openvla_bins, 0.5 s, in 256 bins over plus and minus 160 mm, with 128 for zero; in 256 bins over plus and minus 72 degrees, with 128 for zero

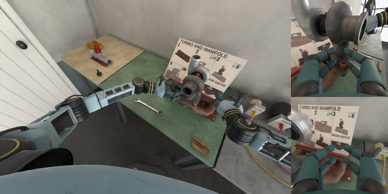R 382 4 530, 32 -49 82, 94 28 -20, 18, tips 19 -17 131, 19 17 131, -19 17 131, -19 -17 131. L 180 -31 586, 99 12 8, -5 81 -58, 18, tips 19 18 131, 19 -17 131, -19 -17 131, -19 24 133. Base. Head 11 54. Camera 633, 0 -59 -81

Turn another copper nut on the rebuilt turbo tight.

128 128 128 128 128 128 43 128 128 128 128 128 128 128 128 128 128 128 128 114 129 128 128 128 128 42 128 128 128 128 128 128 128 127 128 128 123 126 128 128 128 128 128
